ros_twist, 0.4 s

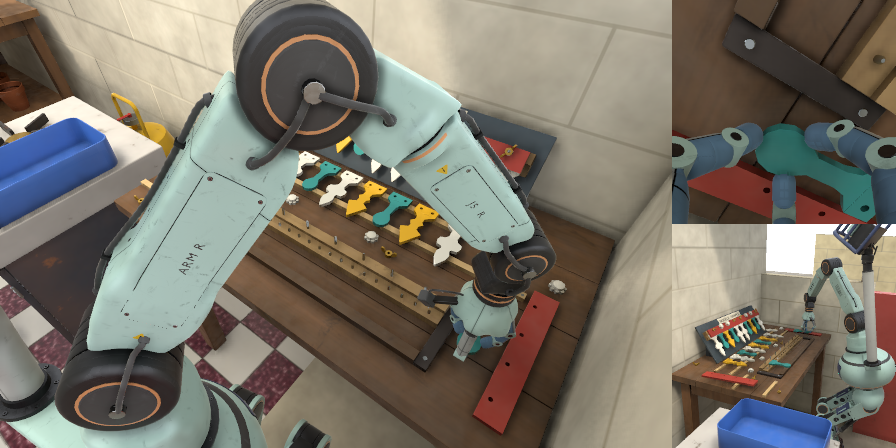R 284 -357 49, 1 1 -100, 99 -17 1, 36, tips 0 -25 146, 22 13 146, -23 14 146. Base. Camera -109 -314 676, 62 33 -71, 46 -89 -2

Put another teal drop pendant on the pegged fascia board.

twist: {linear: {x: -0.032, y: 0.196, z: 0.066}, angular: {x: 0.00, y: 0.00, z: 0.00}}
gripper: {position: 0.021}
thumb: {thumb_x: 0.000, thumb_y: 0.000, thumb_z: 0.000}
index: {index_x: 0.000, index_y: 0.000, index_z: 0.000}
middle: {middle_x: 0.000, middle_y: 0.000, middle_z: 0.000}
cmd_vel: {linear: {x: 0.000, y: 0.000}, angular: {z: 0.000}}
